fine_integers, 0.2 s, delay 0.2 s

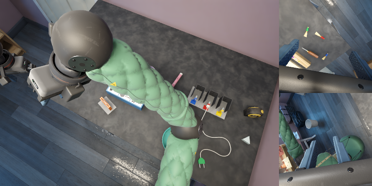R 635 -96 511, -7 61 -79, 53 -64 -55, 34. L 843 164 247, 0 0 -100, 0 100 0, 110. Camera 478 -300 885, 36 0 -93, -9 -100 -3
63533,-9609,51091,-23747,-7205,-1548,3396,84333,16419,24718,1,-31402,18,11000

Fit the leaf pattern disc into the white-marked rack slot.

70217,-9069,38925,-27616,-8046,-2609,3395,84289,16302,24722,-1,-31409,5,11000
